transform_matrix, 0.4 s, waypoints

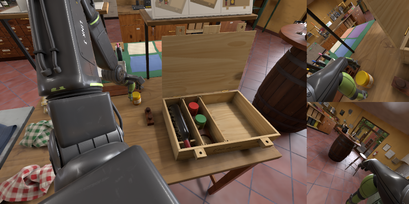R 403 -442 228, 41 4 -91, 90 11 41, 96, tips 15 -12 123, 21 106 124, 4 106 125, -13 107 122, -28 104 102. L 290 553 77, 5 3 -100, -81 -59 -6, 74, tips 15 -2 124, 24 -92 126, 7 -92 125, -10 -40 66, -21 -39 60. Base. Head 55 45. Camera 66 66 537, 41 58 -71, 82 -58 0
right matrix: -0.115 0.904 0.411 0.403 0.993 0.108 0.041 -0.442 -0.008 0.413 -0.911 0.228; gripper: 0.096; thumb: 0.015 -0.012 0.123; index: 0.021 0.106 0.124; middle: 0.004 0.106 0.125; ring: -0.013 0.107 0.122; little: -0.028 0.104 0.102
left matrix: 0.590 -0.806 0.046 0.290 -0.807 -0.589 0.034 0.553 0.000 -0.057 -0.998 0.077; gripper: 0.074; thumb: 0.015 -0.002 0.124; index: 0.024 -0.092 0.126; middle: 0.007 -0.092 0.125; ring: -0.010 -0.040 0.066; little: -0.021 -0.039 0.060
base: 0.000 0.000 0.000
head: 0.958 0.786

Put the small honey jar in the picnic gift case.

right matrix: -0.115 0.904 0.412 0.403 0.993 0.108 0.040 -0.442 -0.008 0.414 -0.910 0.228
left matrix: 0.564 -0.822 0.077 0.291 -0.826 -0.562 0.050 0.551 0.002 -0.092 -0.996 0.074; gripper: 0.064; thumb: 0.015 -0.007 0.124; index: 0.024 -0.088 0.126; middle: 0.007 -0.086 0.125
